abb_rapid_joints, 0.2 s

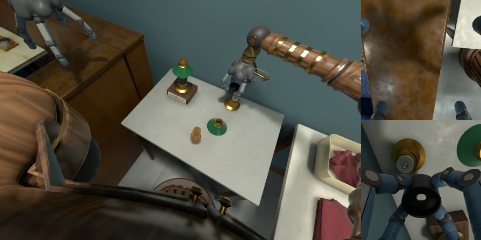R joints 28 84 -92 89 84 -88 -50, 726 -62 991, -1 0 -100, -37 93 1, 51, tips 0 -33 178, 35 0 179, 0 37 178, -36 0 178. L joints 103 105 -74 113 -76 94 -40, 458 641 1266, 10 10 -99, 61 -79 -2, 195, tips 0 110 179, 110 0 179, 0 -110 179, -110 0 179. Torso joints 366. Camera 99 26 1594, 47 17 -86, 35 -94 0
T_ROB_R: MoveAbsJ [27.6,83.6,-91.6,89.4,83.9,-88.1,-49.9], vmax, fine, tool0;
T_ROB_R: g_MoveTo 51.0;
T_ROB_R: Set_thumb [0.0,-33.3,178.2];
T_ROB_R: Set_index [34.9,0.3,178.5];
T_ROB_R: Set_middle [-0.3,37.3,178.3];
T_ROB_R: Set_ring [-35.9,0.2,178.1];
T_ROB_L: MoveAbsJ [103.1,105.2,-73.5,112.8,-76.3,94.3,-39.6], vmax, fine, tool0;
T_ROB_L: g_MoveTo 195.4;
T_ROB_L: Set_thumb [0.0,109.8,178.8];
T_ROB_L: Set_index [109.8,0.0,178.8];
T_ROB_L: Set_middle [0.0,-109.8,178.8];
T_ROB_L: Set_ring [-109.8,0.0,178.8];
Set_torso [365.6];

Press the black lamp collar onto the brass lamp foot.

T_ROB_R: MoveAbsJ [28.9,82.9,-92.4,86.8,83.0,-87.1,-53.6], vmax, fine, tool0;
T_ROB_R: g_MoveTo 36.3;
T_ROB_R: Set_thumb [0.0,-1.3,159.3];
T_ROB_R: Set_index [-10.8,0.8,148.6];
T_ROB_R: Set_middle [-1.4,-7.7,149.3];
T_ROB_R: Set_ring [8.4,-1.2,150.0];
T_ROB_L: MoveAbsJ [103.1,105.2,-73.6,112.7,-76.3,94.4,-39.6], vmax, fine, tool0;
